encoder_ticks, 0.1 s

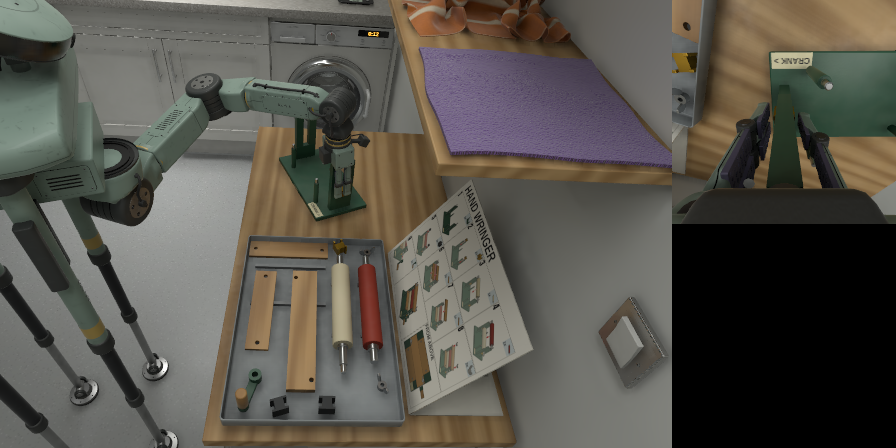R joints -52 98 78 98 -96 -97 128, 754 24 96, 9 1 -100, -8 100 0, 35. Torso joints 591. Base. Camera 371 -829 890, 29 64 -71, 93 -35 7
1451,3168,2935,3167,953,940,3510,35,591,0,0,2048

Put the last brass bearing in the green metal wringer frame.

1453,3173,2928,3162,947,934,3511,35,591,0,0,2048
